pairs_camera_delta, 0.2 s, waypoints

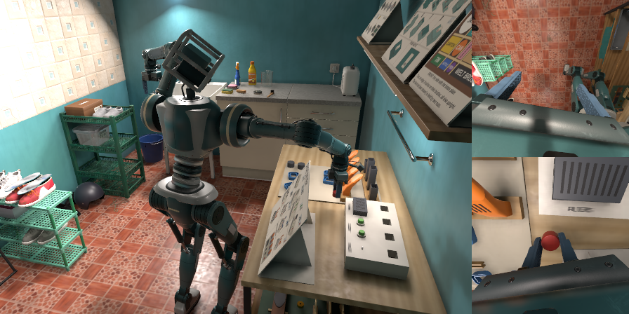R 446 158 1455, 3 90 43, -1 43 -90, 33. L -464 -365 1870, 2 90 43, 87 19 -45, 110. Base. Camera 870, -3 -90 -43

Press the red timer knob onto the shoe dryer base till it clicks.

R: position x=+0 y=+32 z=-94 rotation rx=-0.1 ry=-1.3 rz=-1.3 grip=-33 | L: position x=+0 y=+1 z=+1 | base forward=+1 left=+0 turn_left=+0.0
